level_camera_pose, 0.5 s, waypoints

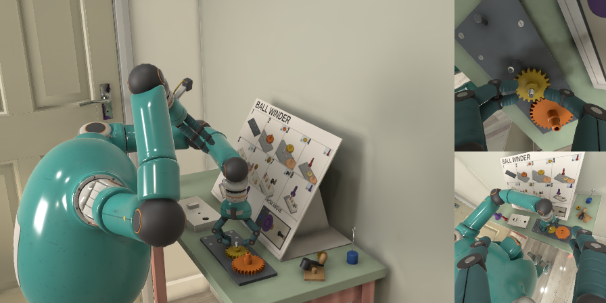R -114 385 1257, 25 67 70, 75 32 -57, 126, tips 0 -75 146, 12 74 147, -12 74 147. L 4 782 1402, -2 100 1, 97 2 -23, 36, tips 0 28 131, 12 -25 131, -12 -25 131. Base. Camera 1722, -1 33 94, 100 3 0
R471596564525567570575532443126t500500500i500500500m500500500 L501695600498600501597502477036t500500500i500500500m500500500 B500500500

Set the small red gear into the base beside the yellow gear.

L477687645514599500596486477033t500498499
